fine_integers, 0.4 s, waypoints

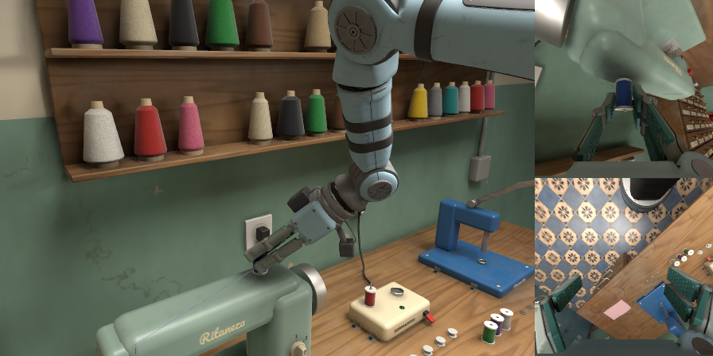R 552 -211 366, 0 0 -100, 0 100 0, 120. L 331 606 313, 7 75 -66, -99 10 1, 27. Camera -243 493 623, 94 17 -29, 18 -98 -1
55202,-21136,36638,-2,-31409,12,11993,33055,60630,31297,-16118,17938,7370,2657

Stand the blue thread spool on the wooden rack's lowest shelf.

55201,-21186,36644,-3,-31414,3,11999,33525,60736,37652,-16015,17937,7305,0
